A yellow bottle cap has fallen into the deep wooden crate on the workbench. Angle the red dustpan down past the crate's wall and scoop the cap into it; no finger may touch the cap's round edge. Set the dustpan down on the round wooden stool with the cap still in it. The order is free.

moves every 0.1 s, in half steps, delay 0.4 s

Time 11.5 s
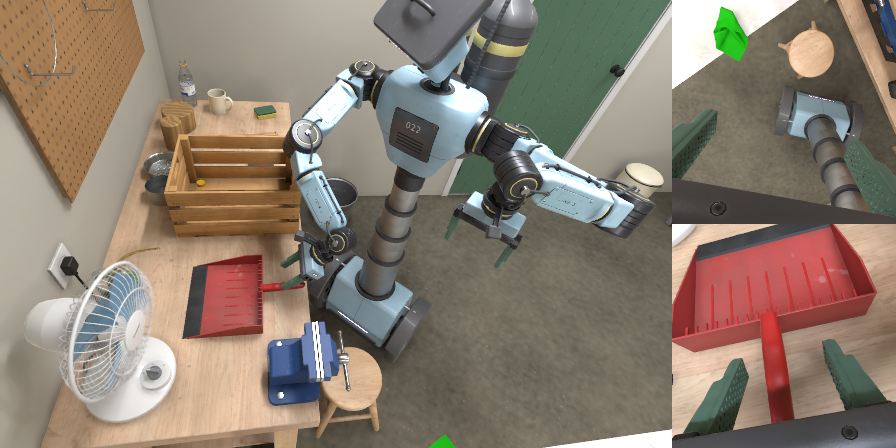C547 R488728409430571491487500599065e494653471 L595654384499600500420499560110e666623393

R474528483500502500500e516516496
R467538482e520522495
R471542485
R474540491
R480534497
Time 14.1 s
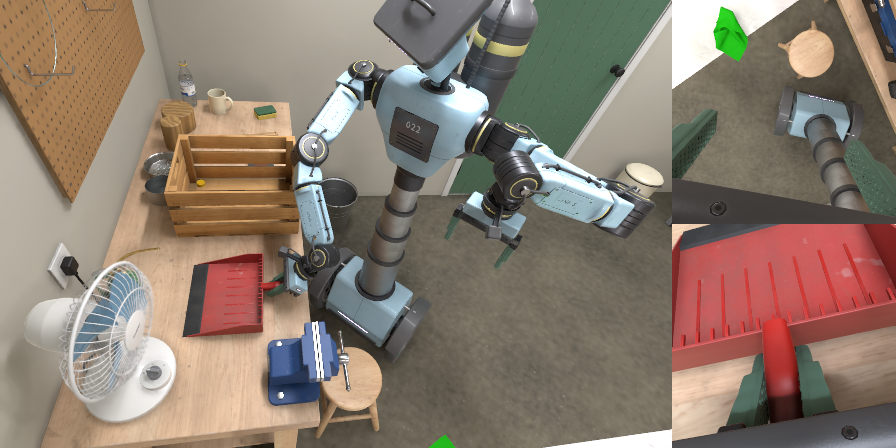C547 R478740405431572491487500599022e499662471 L595654384499600500420499560110e666623393

R500400516501500493500
R498398517502500492500e464430525
R496398518501500490500e467434528
R496396518501502490500e471440530
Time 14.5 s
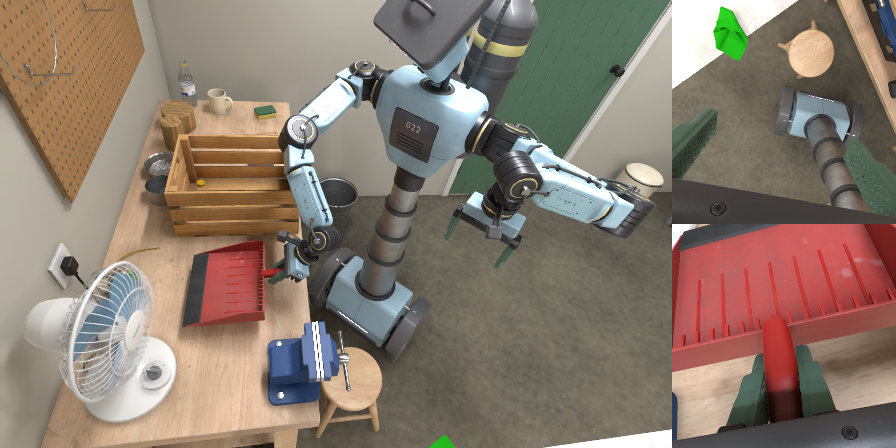C547 R479724407435576491487500599022e489650474 L595654384499600500420499560110e666623393

R495398519502502492500e477442529
R495400519502500492500e482442529
R495398519501500493500e485444529
R494400522501500493500e485450534
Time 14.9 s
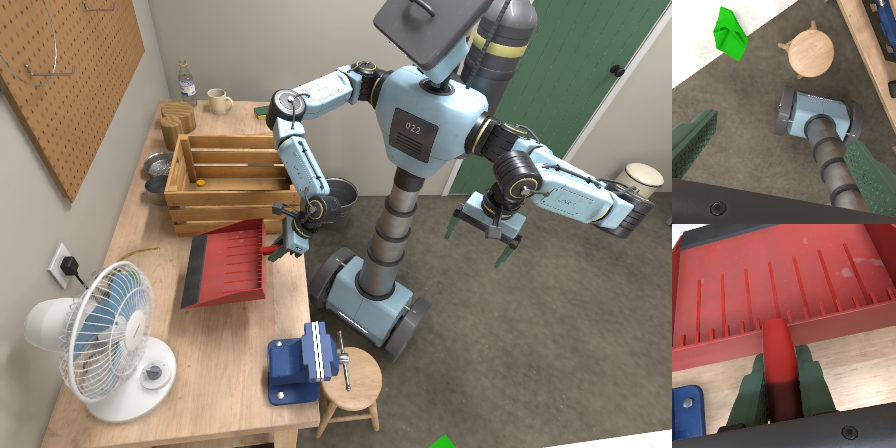C547 R479703411441581492487500599022e481635480 L595654384499600500420499560110e666623393

R492406530501500490500e484454537
R488418544501500490500e477462548
R484430557501500490500e472466560
R481446575501500490500
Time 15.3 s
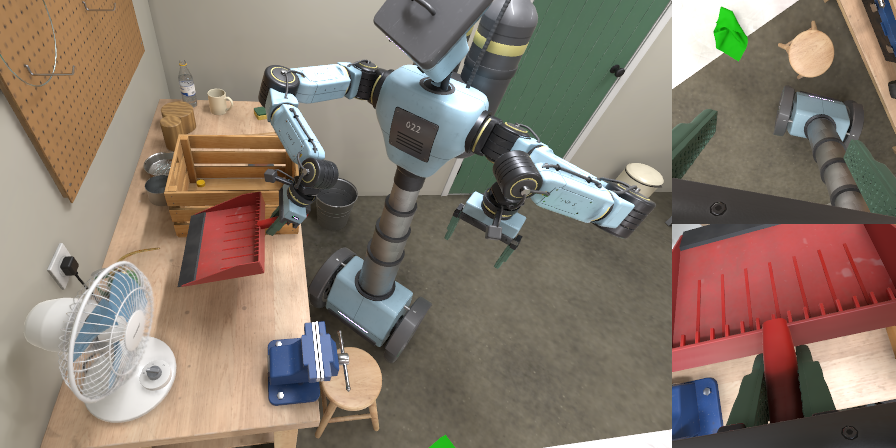C547 R478680416448585493487500599022e476623487 L595654384499600500420499560110e666623393

R479460588502500492500
R478472595501500493500
R477480598501500493500
R478484600503500494500
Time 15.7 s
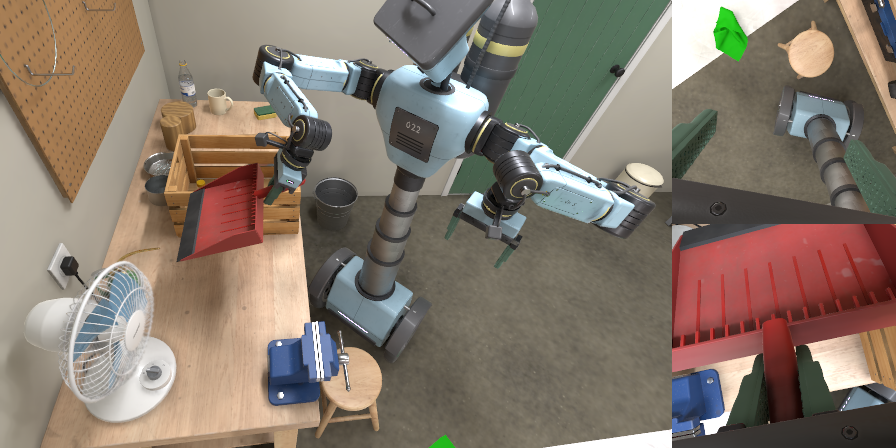C547 R476662425456589494487500599022e471614498 L595654384499600500420499560110e666623393

R478488600503500494500
R477488601501500493500e487510602
R477486601501502493500e492514603
R477486601503502494500e497520600
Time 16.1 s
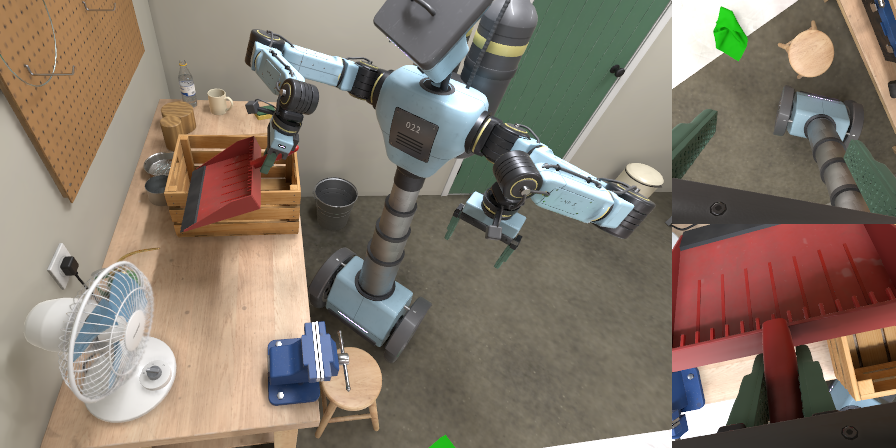C547 R471655446462592494486501599022e463613518 L595654384499600500420499560110e666623393

R477488601503500494500e505522598
R476494596502500492500
R473502591501500490500
R466516574503500485500
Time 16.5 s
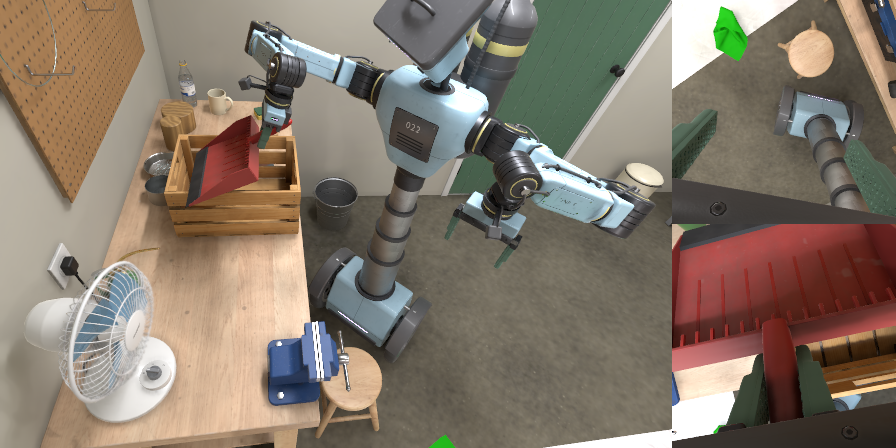C547 R466653468468595495486501599022e460616540 L595654384499600500420499560110e666623393

R461532557504500479500
R455550535506502474500
R451562514505502472500
R450570501505500472500
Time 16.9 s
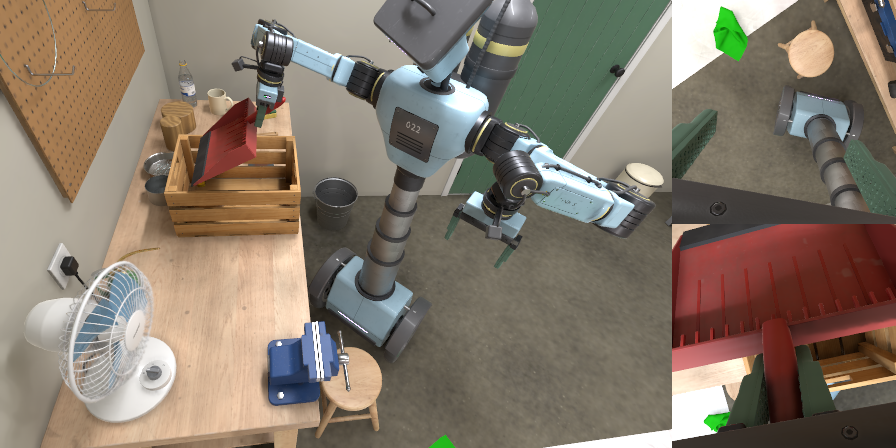C547 R461652490476597496486501599022e462623562 L595654384499600500420499560110e666623393

R451574495505500472500
R453574494504500475500
R459574496504500479500
R466566496505502484500
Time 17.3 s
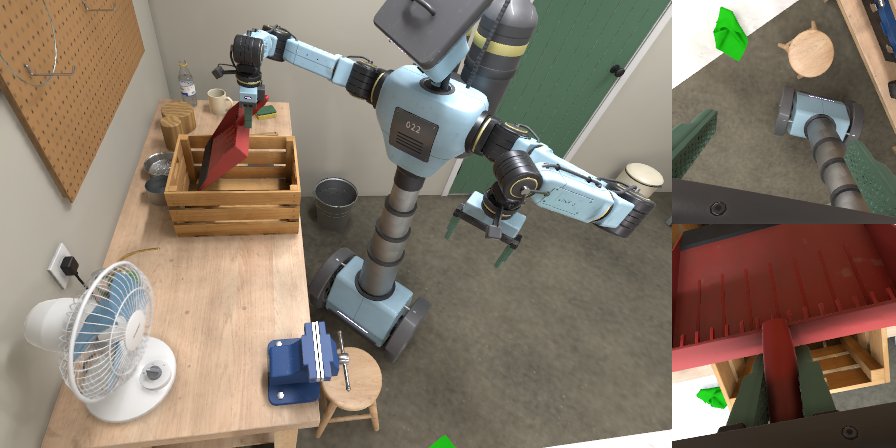C547 R451662498496600499486501599022e464629569 L595654384499600500420499560110e666623393

R473554497502502487500e491502473
R482538496501500493500
R490522499500500496500
R496510500501500497500
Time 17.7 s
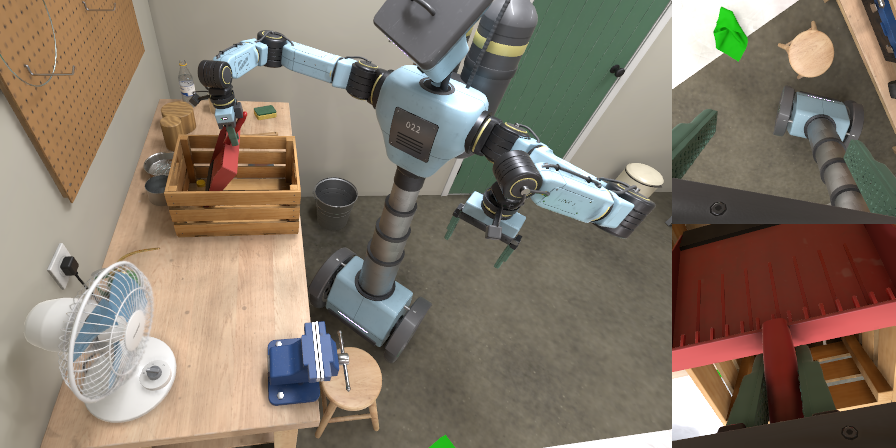C547 R441679497518598502486500599022e461632564 L595654384499600500420499560110e666623393

R498502501
hold
R500498500
hold
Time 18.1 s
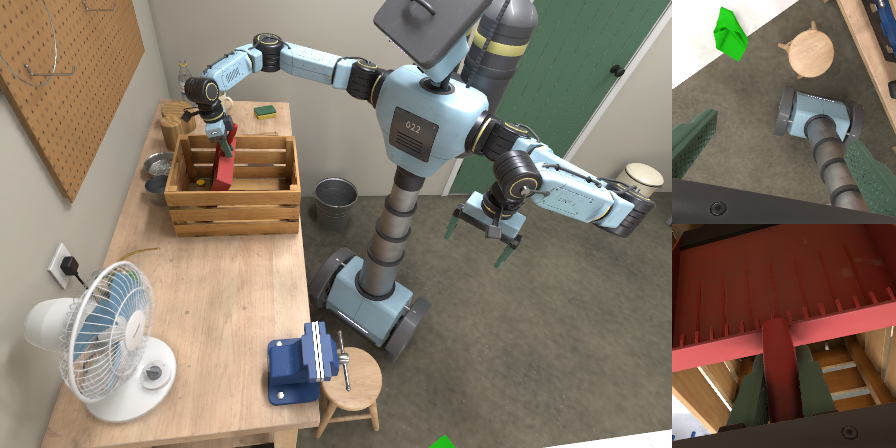C547 R437688496526597503487501599022e460633560 L595654384499600500420499560110e666623393

R500500500
R500504500
R499504503501498502500
R499504503
R499504503498498501500
R499506503
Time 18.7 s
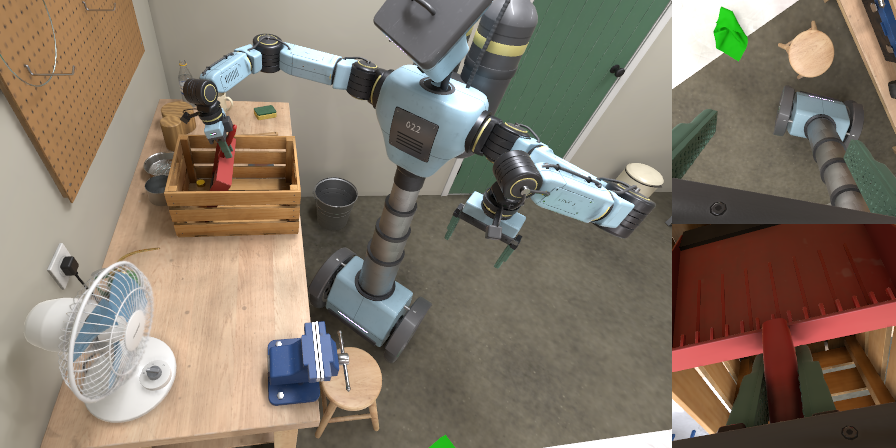C547 R436689496526596503487500599022e460633559 L595654384499600500420499560110e666623393

R499506503
R499504503
R498504501
R498504501501498502500
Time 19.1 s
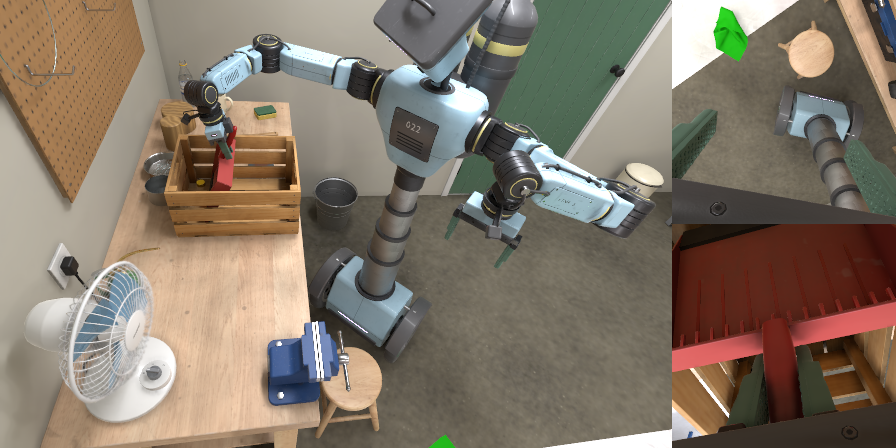C547 R436690497526597503485501599022e460633560 L595654384499600500420499560110e666623393

R499506503
R499506503498498501500
R500498500500500500500
hold
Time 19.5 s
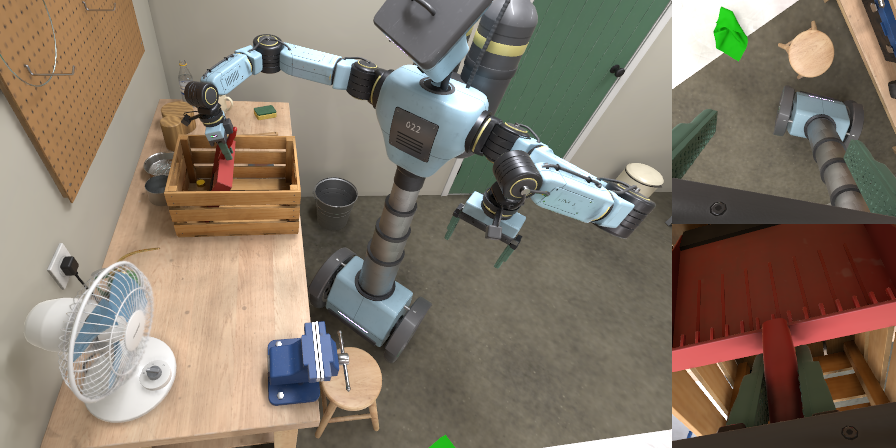C547 R436692497526597503485501599022e460634560 L595654384499600500420499560110e666623393

hold
hold
hold
hold
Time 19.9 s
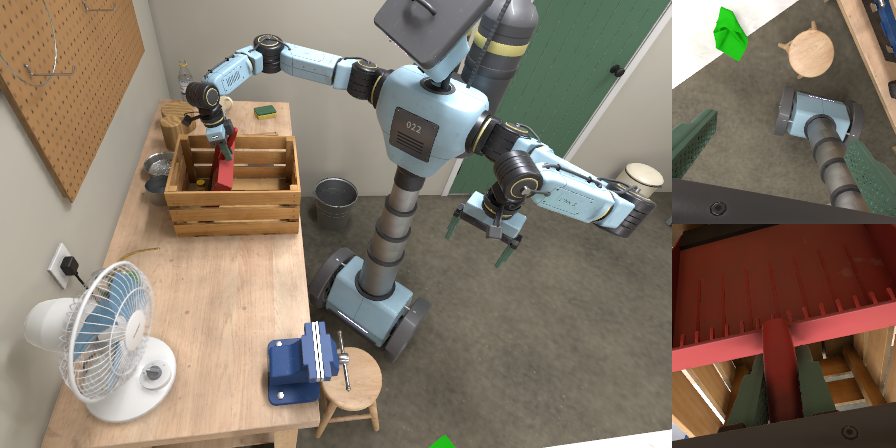C547 R436692497524597503484501599022e460634560 L595654384499600500420499560110e666623393

R497496502499498498500
R492494502497496499500
R483494498498496501500
R476496498501496502500
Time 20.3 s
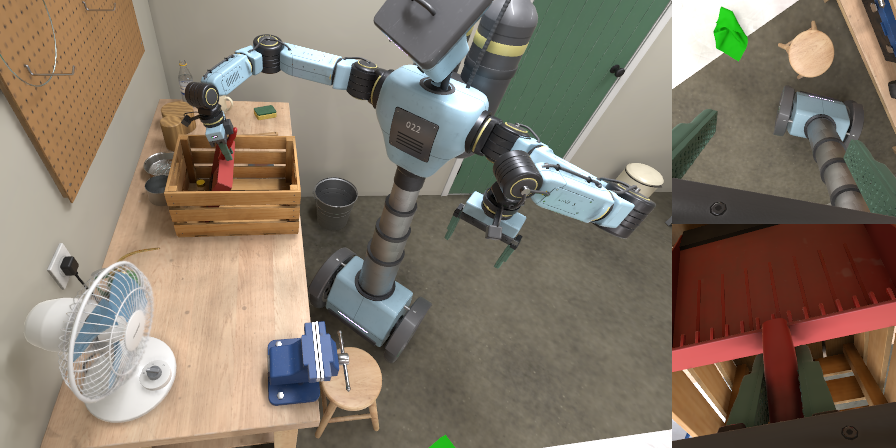C547 R436692497525597503484501599022e460634560 L595654384499600500420499560110e666623393

R476498495501494502500
R483498494498490501500
R490498494498490501500
R494498497501492502500
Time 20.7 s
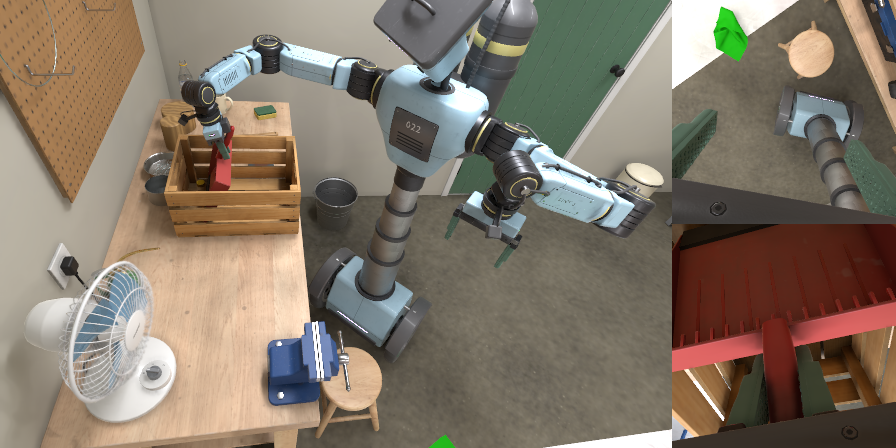C547 R433691497525597503482502598022e460634559 L595654384499600500420499560110e666623393

hold
hold
hold
hold
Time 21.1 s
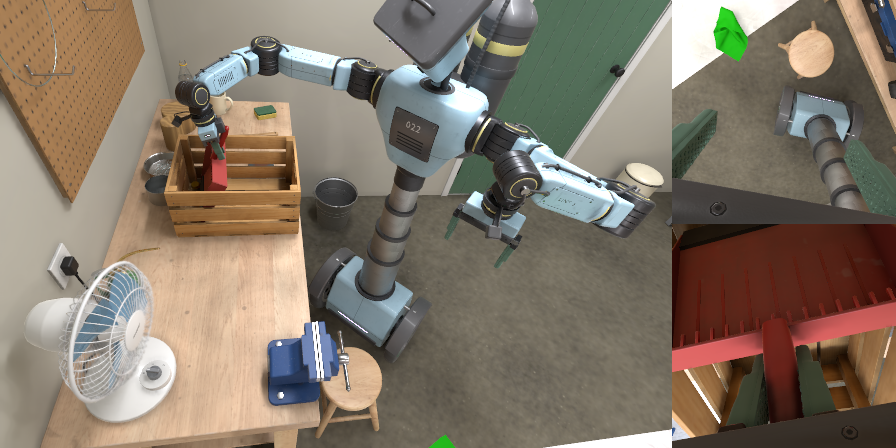C547 R430691496525597505475502597022e459634556 L595654384499600500420499560110e666623393

R497498499
R495498498500498500500
R495498498
R495498498
R492500498
R492500498499498503500
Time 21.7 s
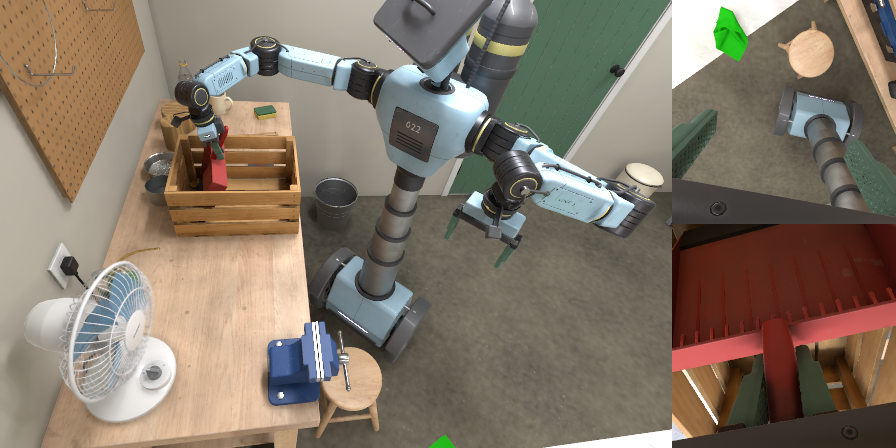C547 R429691496524597505474501597022e459634555 L595654384499600500420499560110e666623393

R492498498
R490498499
R490500499
R492500498
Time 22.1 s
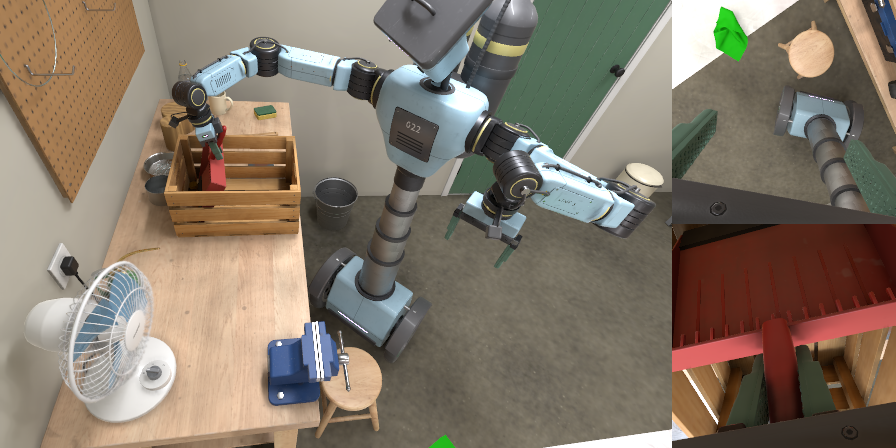C547 R428691496526596506474501597022e458634553 L595654384499600500420499560110e666623393

R501500502499500503500
hold
R501498502
hold
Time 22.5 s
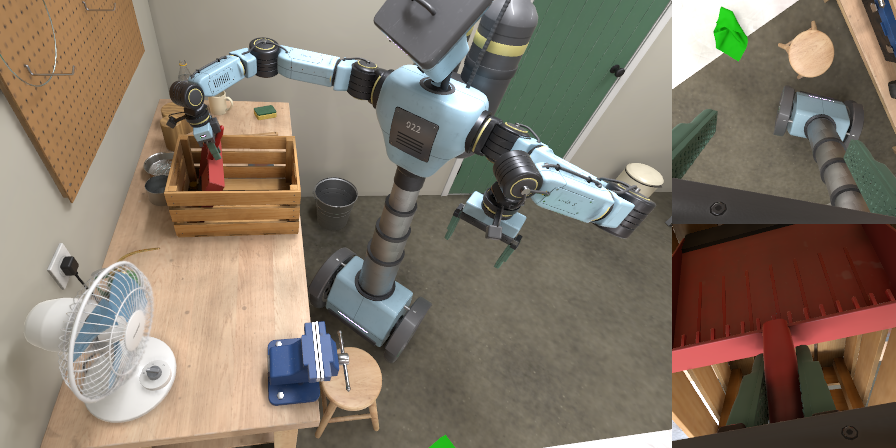C547 R427691495526596506473501596022e458634552 L595654384499600500420499560110e666623393

hold
hold
R497500499
R496500498
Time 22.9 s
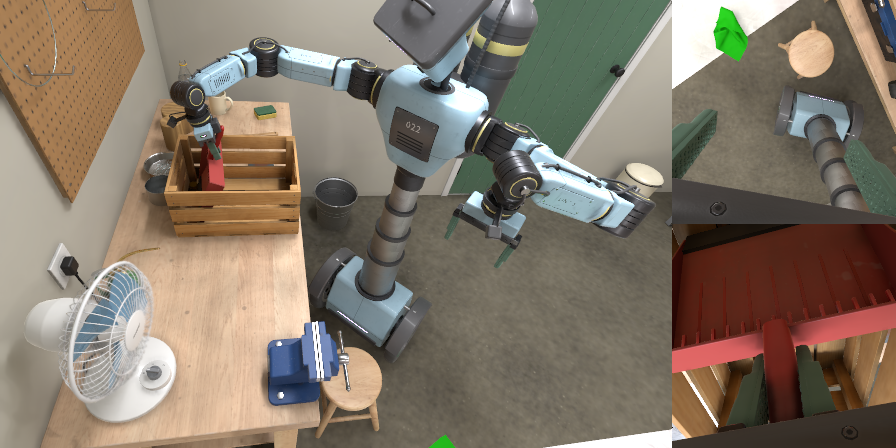C547 R427691496525597506473501596022e458634553 L595654384499600500420499560110e666623393

R494496497499498503500
R494492497
R495486498
R496484500
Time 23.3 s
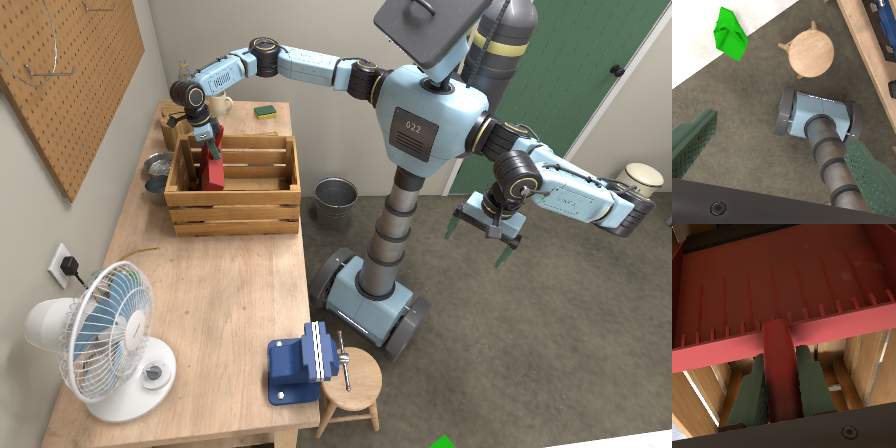C547 R427691496525597506474501596022e458634552 L595654384499600500420499560110e666623393

R496484500
R495484498
R492484498
R492486498
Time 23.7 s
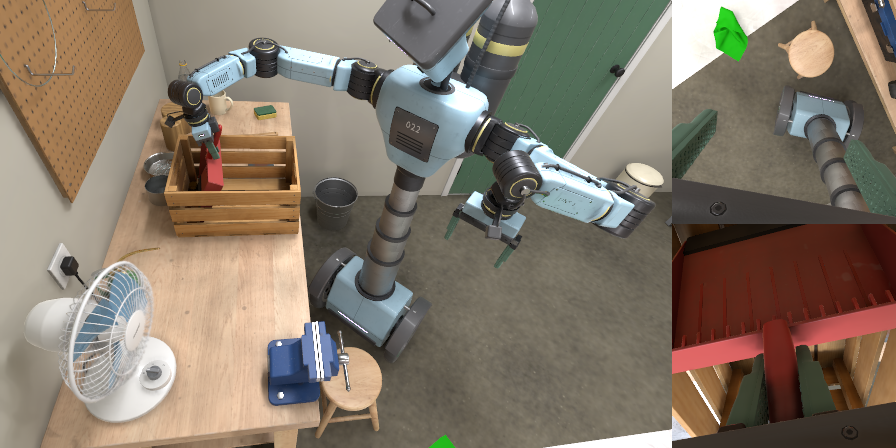C547 R426690495525597506473501596022e458633551 L595654384499600500420499560110e666623393

R490488499
R490488499
R490488499
R489490497
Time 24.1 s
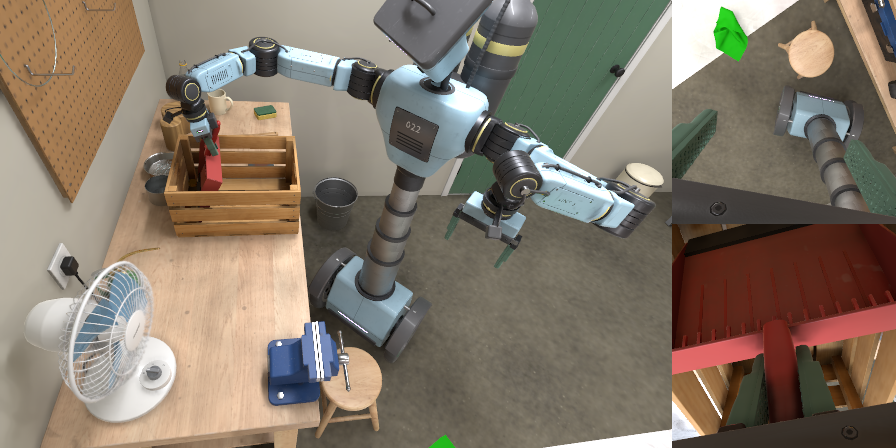C547 R425686495525597506473501596022e458632551 L595654384499600500420499560110e666623393

R492488498
R500484500
R515488503
R531496506498498505500
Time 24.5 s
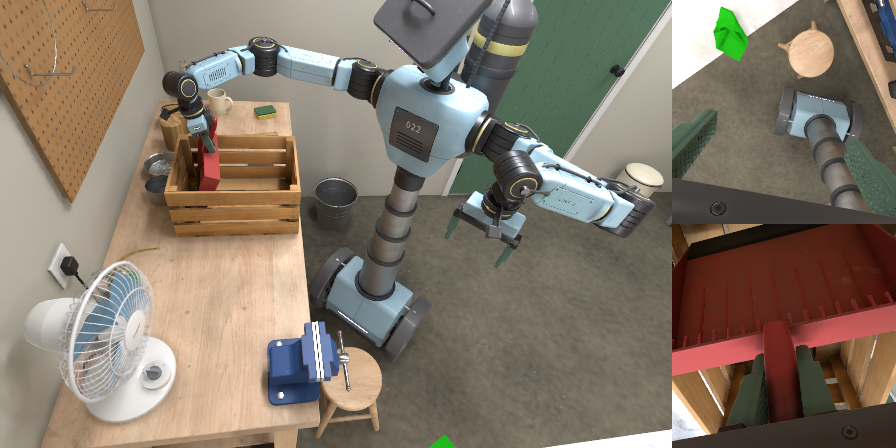C547 R424684495526596506473501596022e458632549 L595654384499600500420499560110e666623393

R547512510497500511500
R558530513495500519500
R563546515491500526500
R566554515491500528500
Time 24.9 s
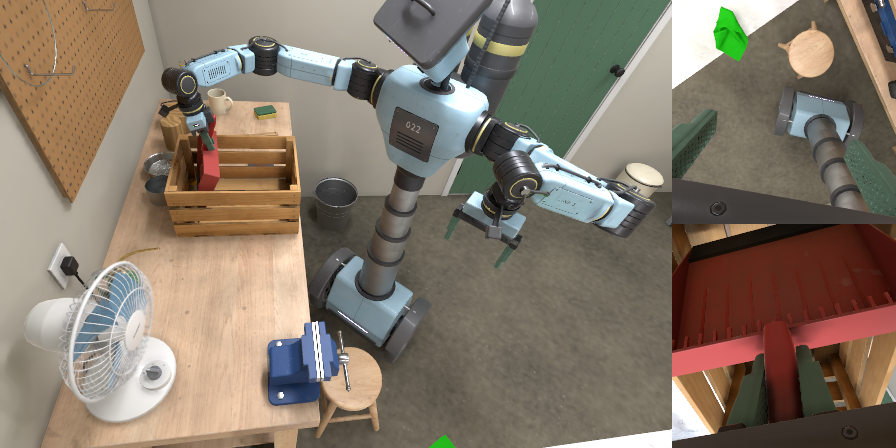C547 R424682495524597506473501596022e458631550 L595654384499600500420499560110e666623393

R564560516492500530500
R561560514492500530500
R550550511492498523500
R534536508495498515500
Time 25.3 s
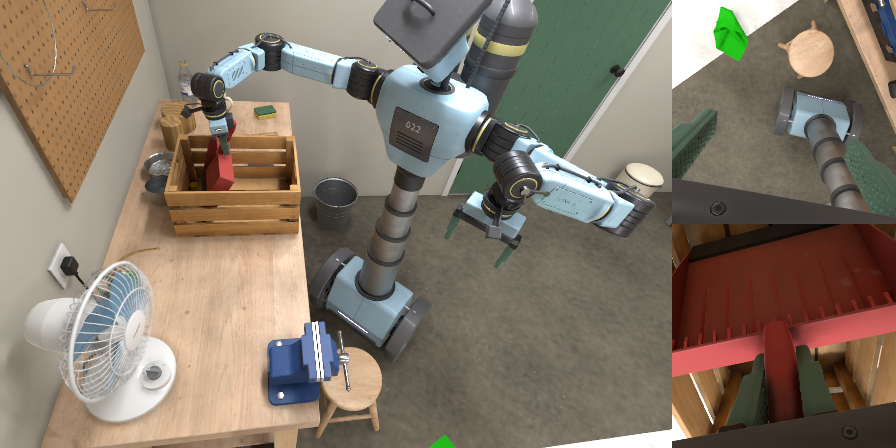C547 R436688498509600502473501596022e462634565 L595654384499600500420499560110e666623393

R516518505
R507506501
hold
hold
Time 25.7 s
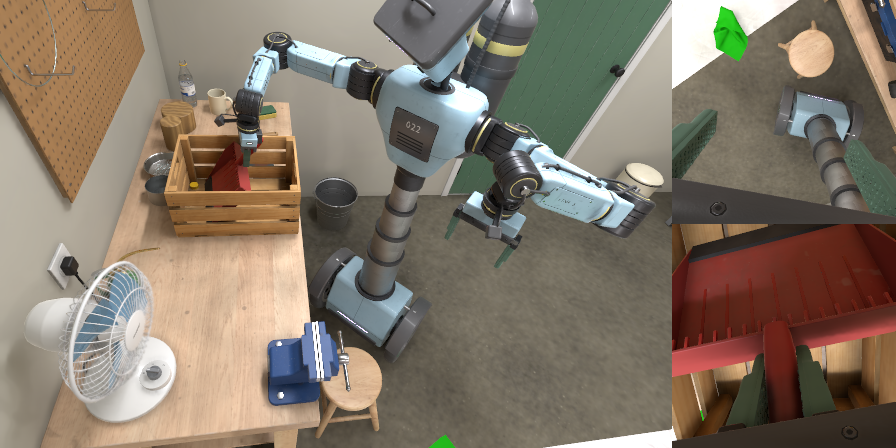C547 R448701501487599495473501596022e467637577 L595654384499600500420499560110e666623393

R491488496501500493500
R479476491502500487500
R461466488504502482500
R447460484506502478500
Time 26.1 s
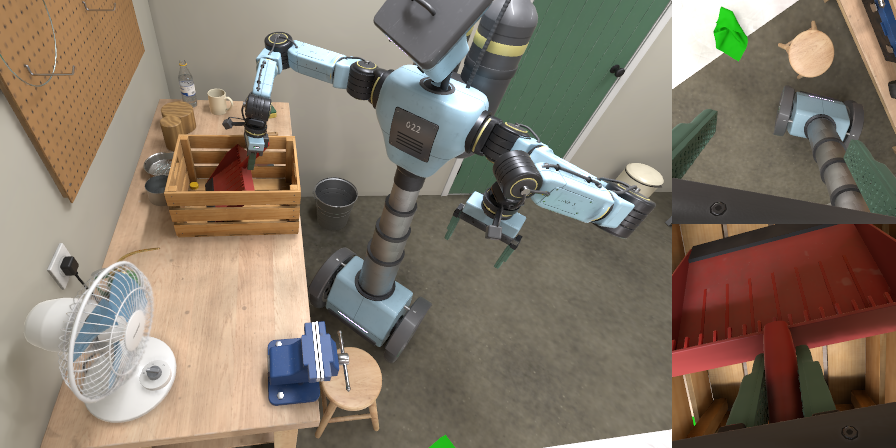C547 R450703501483598495472500596022e467638578 L595654384499600500420499560110e666623393

R440460483507500475500
R438466484507498475500e476482438 Le500500500
R444476486508500477500
R452482488506500483500
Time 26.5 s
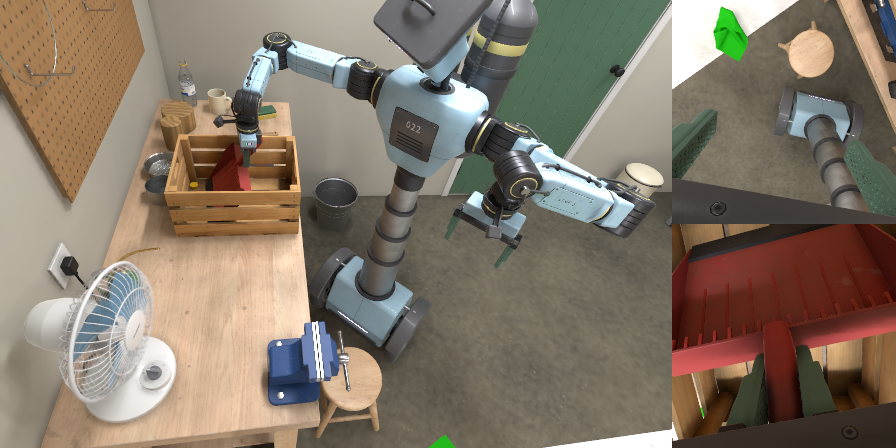C547 R446699500493600497473501596022e466637574 L595654384499600500420499560110e666623393

R467490494503500489500
R477494497502502495500
R485498497
R486500496
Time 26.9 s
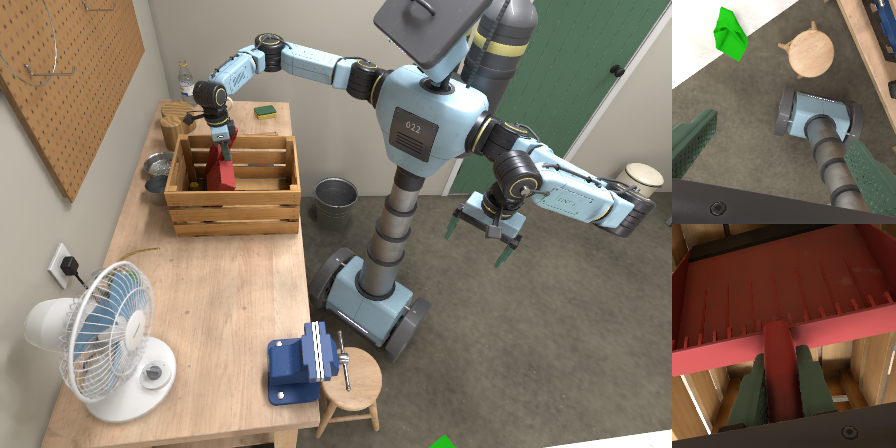C547 R433692496514599503473501596022e460634561 L595654384499600500420499560110e666623393

R485498497
R486498499
R490494499
R493492499500498504500
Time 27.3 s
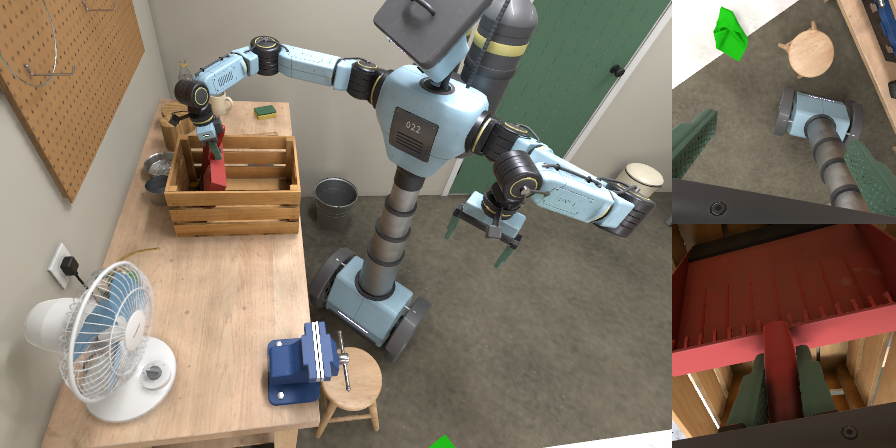C547 R428691495521598504473501596022e459633554 L595654384499600500420499560110e666623393

R495486498
R495484498
R495482498
R495482498
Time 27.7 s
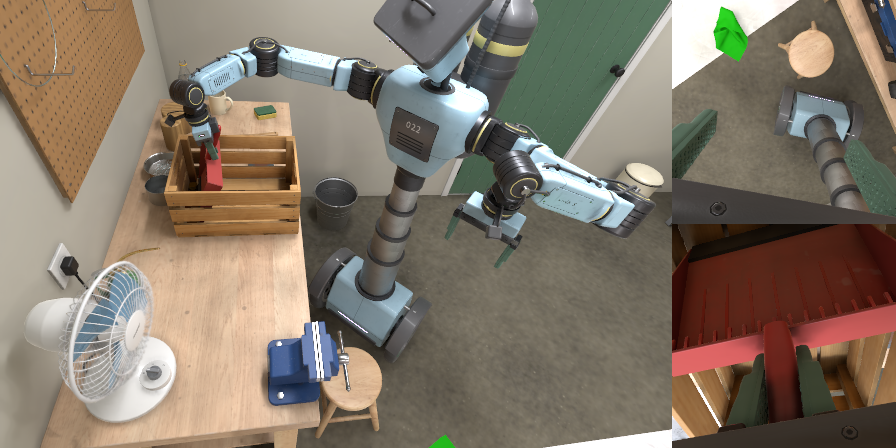C547 R425690494522597504474502596022e458633552 L595654384499600500420499560110e666623393

R493484499
R490488499
R488490500
R487492498
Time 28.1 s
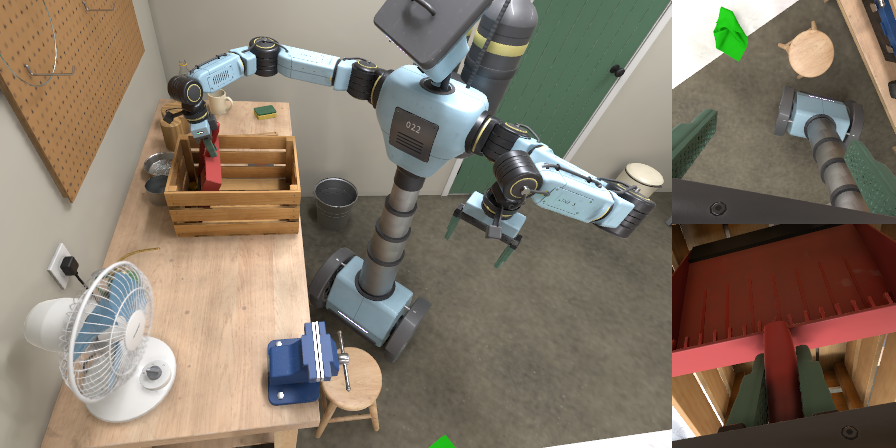C547 R425687494522597505474501596022e458632551 L595654384499600500420499560110e666623393

R485492497
R485492497
R485494497
R487494498
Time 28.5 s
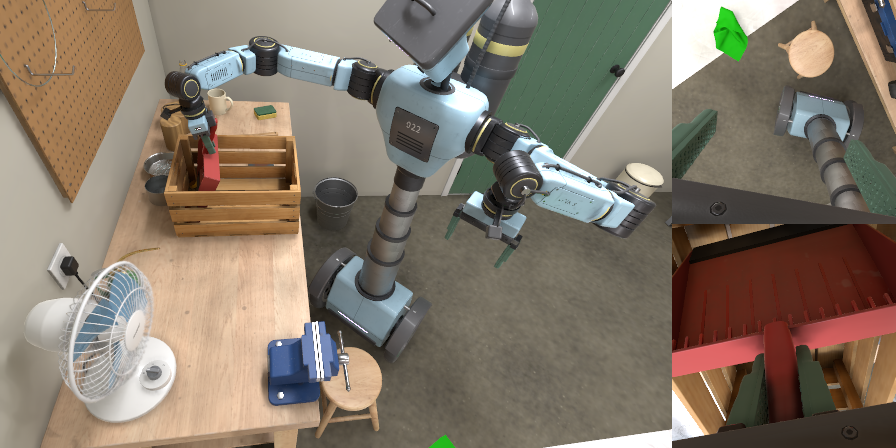C547 R424684494522597505474501596022e458632550 L595654384499600500420499560110e666623393

R490492499
R490492499
R493492499
R495494498
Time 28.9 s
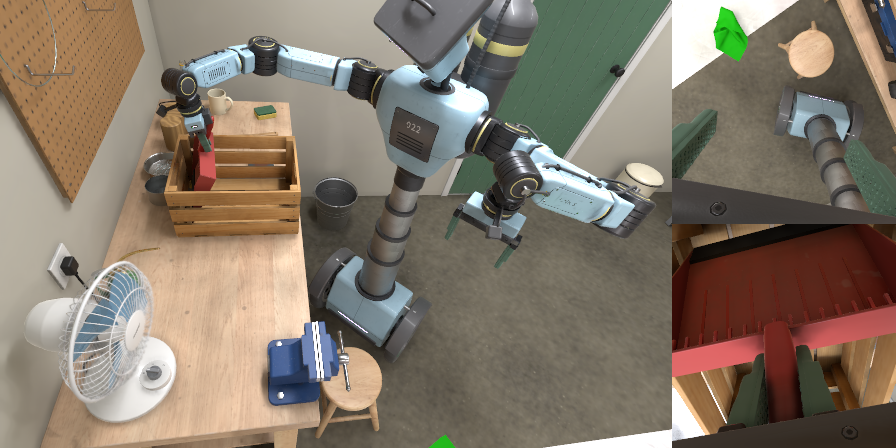C547 R421683494520598505473501596022e458631549 L595654384499600500420499560110e666623393

R497496499
hold
hold
R505498502
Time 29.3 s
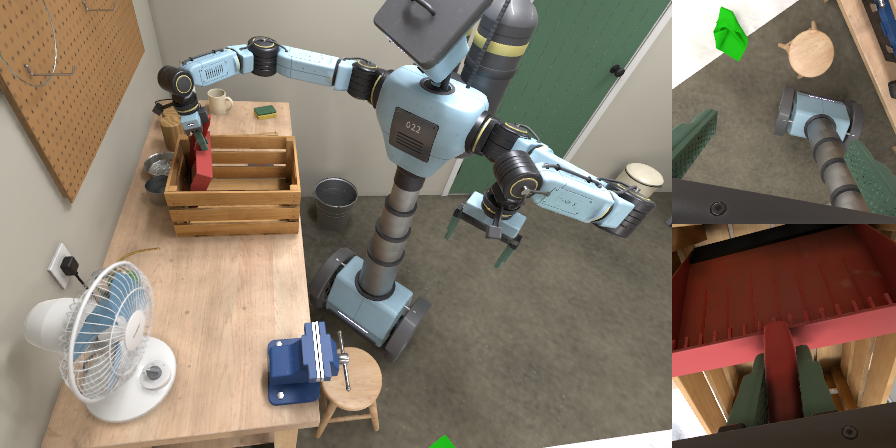C547 R419681494520598504473501596022e458631547 L595654384499600500420499560110e666623393

R511500503499500503500
R516500505498500505500
R524500505498500508500
R533504506496500509500
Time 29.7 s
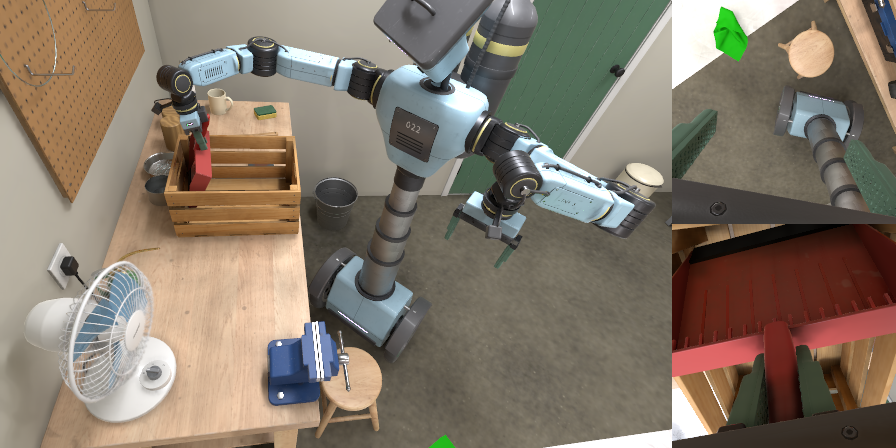C547 R418681493520598505473501596022e457630547 L595654384499600500420499560110e666623393

R543510508495500512500
R549516509495500515500
R553524512495500516500
R554538513496500518500
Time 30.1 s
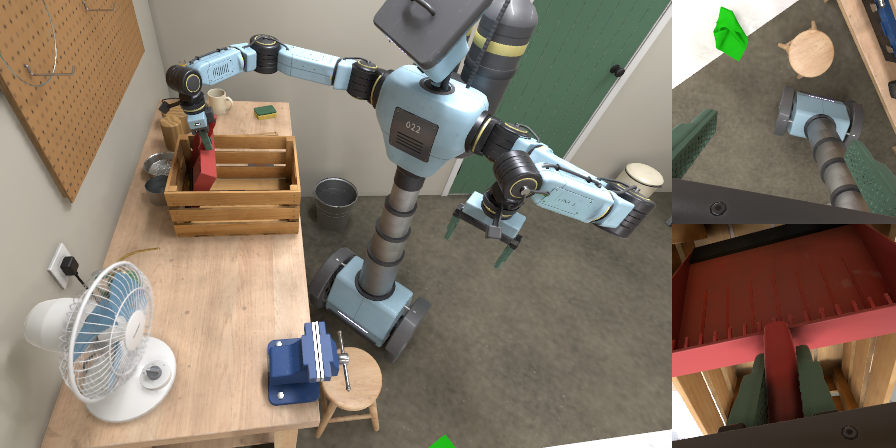C547 R423682494515599503473501596022e458631552 L595654384499600500420499560110e666623393

R550548511495500519500
R540542510493500516500
R529528507495500512500
R515514503
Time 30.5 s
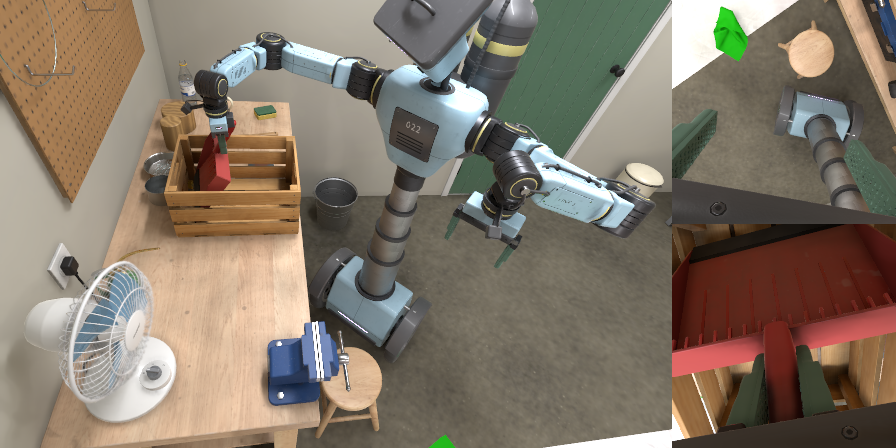C547 R434687497502600500473501596022e461633564 L595654384499600500420499560110e666623393

hold
hold
hold
R511512503498500508500
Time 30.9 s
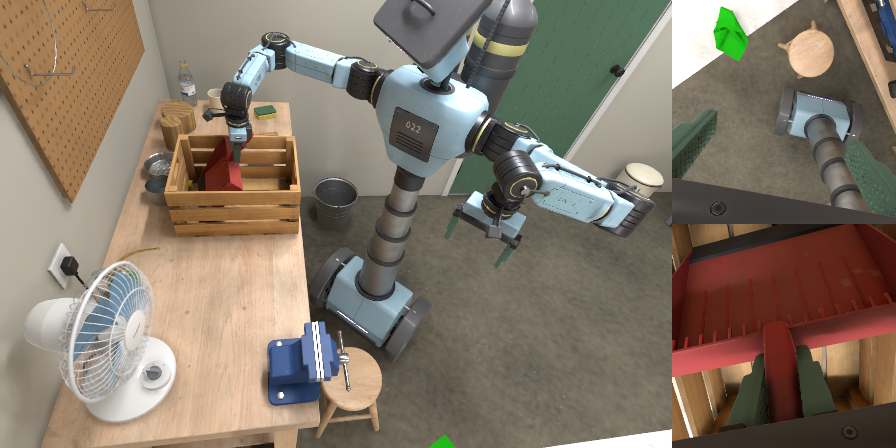C547 R441695499491600496473501596022e465636573 L595654384499600500420499560110e666623393

R520530507496500514500
R529548511497500515500
R534558511496500514500
R533552509499500498500
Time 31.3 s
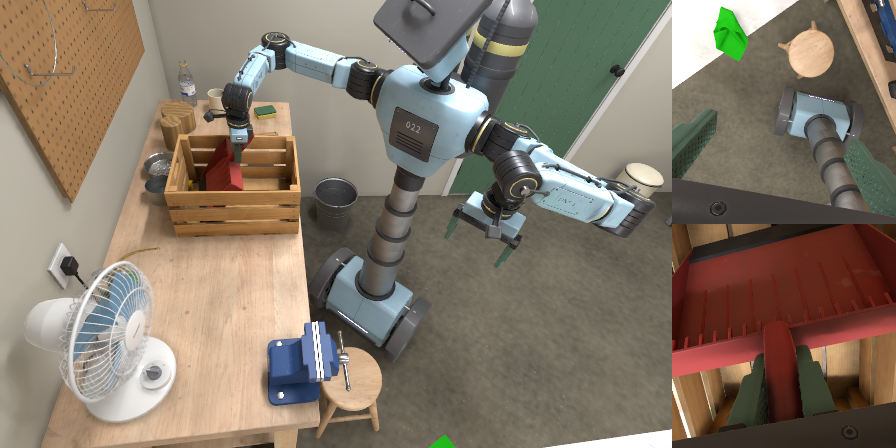C547 R442696499491600496473501596022e465636573 L595654384499600500420499560110e666623393

R531544510503498477500
R526540509508500466500
R525536507510500460500
R525532507510500460500
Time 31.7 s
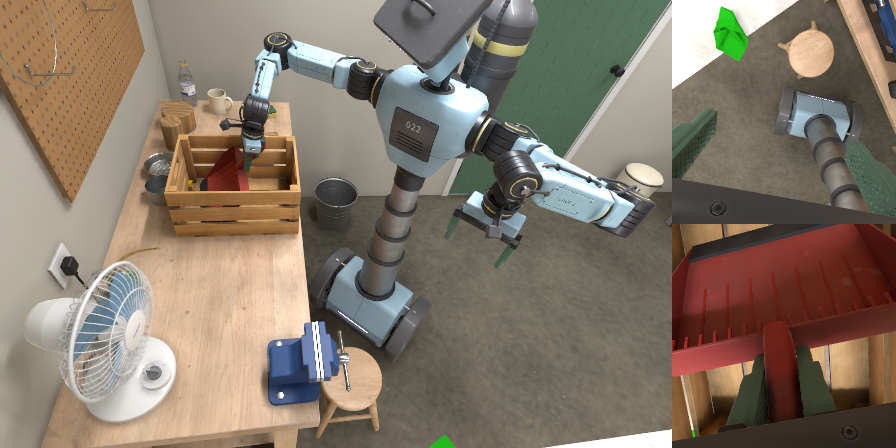C547 R448706501479598494473500596022e467638577 L595654384499600500420499560110e666623393

R525532507509500463500e484500472
R528542509509500463500e487504468
R530550508508500466500e485506465
R533564509508500466500e486512464
